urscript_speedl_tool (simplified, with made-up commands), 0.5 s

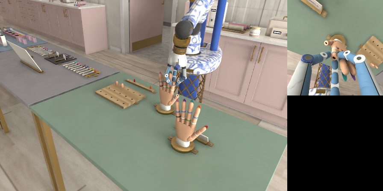R 153 441 937, -8 99 6, -77 -10 63, 19, tips 0 -21 146, 16 8 146, -13 7 145. Base. Camera 622, 1 49 87, 100 -2 0

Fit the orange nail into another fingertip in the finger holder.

speedl(in_tool([-0.006, 0.010, -0.084, 0.01, 0.00, -0.02]), a=5)
rq_move(213)
set_thumb([0.000, 0.002, 0.001])
set_index([0.002, 0.002, 0.002])
set_middle([-0.004, 0.003, 0.001])
set_base([0.000, 0.000, 0.000])
